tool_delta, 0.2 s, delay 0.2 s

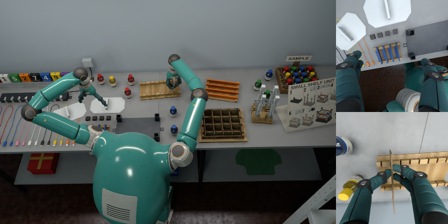R -41 1462 1209, -6 100 -1, -99 -6 -8, 0, tips 0 -8 145, 12 7 146, -12 7 146. L -492 1303 983, 0 100 0, 96 0 -26, 126, tips 0 75 145, 12 -74 147, -12 -74 147. Base. Camera 1551, -4 82 57, 100 5 0

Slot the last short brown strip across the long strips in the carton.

R525482414500500501500t500512494i500492496m500490496 L500500500 B500500500
